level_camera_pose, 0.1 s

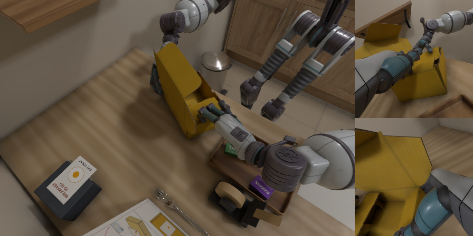R -13 543 523, 48 56 -68, -87 21 -44, 109, tips 34 -6 152, 29 122 154, 6 124 154. L 124 556 316, -31 84 44, 63 53 -57, 0, tips 83 -118 99, 34 -111 130, 9 -109 129. Base. Camera 1381, 0 84 55, 100 0 0
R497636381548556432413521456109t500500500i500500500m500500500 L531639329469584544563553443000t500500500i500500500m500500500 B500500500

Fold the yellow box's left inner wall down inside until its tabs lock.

R496637380547557433413520456094t487504501i500497501m500496500 L530644329473586542565549442000i498516499m497493515
